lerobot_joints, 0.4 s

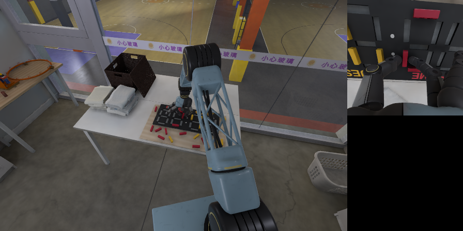R joints 0 58 -5 83 7 40 -74, 831 -47 45, 0 0 -100, 41 91 0, 17, tips 0 -21 176, 30 122 160, 0 19 179, -30 122 159. Torso joints 423. Camera 19 188 928, 67 -13 -73, -19 -98 0
{"j1.pos": 0.1, "j2.pos": 57.6, "j3.pos": -5.4, "j4.pos": 82.8, "j5.pos": 7.3, "j6.pos": 39.8, "j7.pos": -74.4, "grip.pos": 11, "thumb_x.pos": 0.0, "thumb_y.pos": -21.1, "thumb_z.pos": 176.2, "index_x.pos": 30.3, "index_y.pos": 121.7, "index_z.pos": 159.5, "middle_x.pos": 0.0, "middle_y.pos": 19.2, "middle_z.pos": 178.6, "ring_x.pos": -30.3, "ring_y.pos": 122.3, "ring_z.pos": 159.1, "t1.pos": 422.7}

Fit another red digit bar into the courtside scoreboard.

{"j1.pos": -2.2, "j2.pos": 54.4, "j3.pos": -6.6, "j4.pos": 85.4, "j5.pos": 8.3, "j6.pos": 40.5, "j7.pos": -69.5, "grip.pos": 13, "thumb_x.pos": 0.0, "thumb_y.pos": -22.1, "thumb_z.pos": 176.1, "index_x.pos": 30.3, "index_y.pos": 123.5, "index_z.pos": 157.6, "middle_x.pos": 0.0, "middle_y.pos": 19.4, "middle_z.pos": 178.6, "ring_x.pos": -30.3, "ring_y.pos": 123.9, "ring_z.pos": 157.8, "t1.pos": 422.6}
